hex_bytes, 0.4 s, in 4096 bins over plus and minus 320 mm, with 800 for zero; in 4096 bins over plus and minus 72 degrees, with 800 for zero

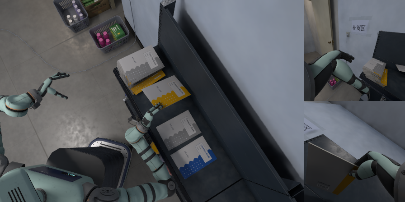R 35 1000 181, 68 18 71, 13 -98 13, 0, tips 11 34 104, 18 43 106, 1 46 105. L -377 900 249, 78 62 5, -2 10 -100, 81, tips 13 10 103, 18 -89 104, 3 -89 105. Camera 1182, 0 98 20, 100 0 0

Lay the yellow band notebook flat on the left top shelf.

7E07108178BD8007F5FFF8008008008008008008008008008008027FF800800800000800800800800800800800800800
